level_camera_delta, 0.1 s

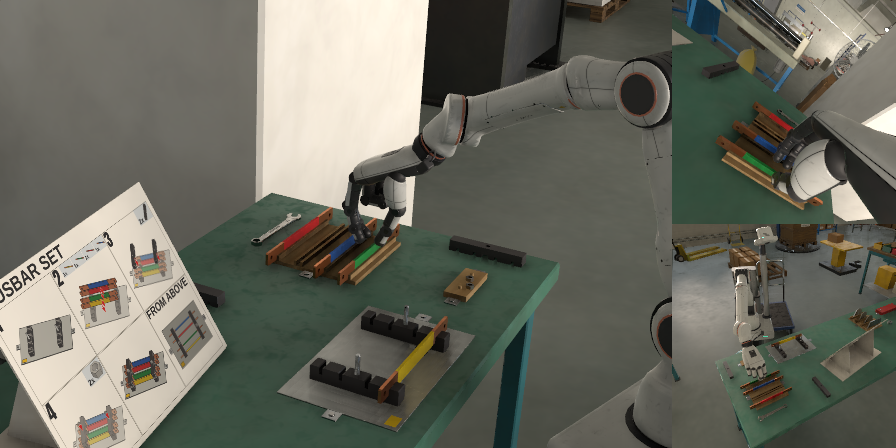R 103 851 1858, -6 100 3, -88 -7 46, 15, tips 21 49 177, 34 85 179, 9 84 178, -14 58 94, -30 56 85. Base. Camera 1772, 2 41 91, 100 -4 0

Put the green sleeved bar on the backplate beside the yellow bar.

R500512499500500501501t500500499i500500500m500501500r500500499l500500500 B500500500
